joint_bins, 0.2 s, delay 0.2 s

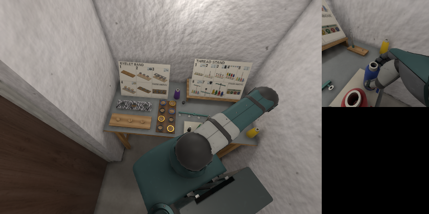R joints 82 84 112 -63 47, 158 -436 99, 48 -25 -84, -46 -89 0, 52, tips 16 12 125, 21 79 126, 4 79 125. Torso joints 917. Base. Camera 1 143 1073, 46 -23 -86, -44 -90 0

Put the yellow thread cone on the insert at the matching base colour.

130 123 135 125 128 142 128 128 128 128 128 128 128 128 128 128 128 128 128
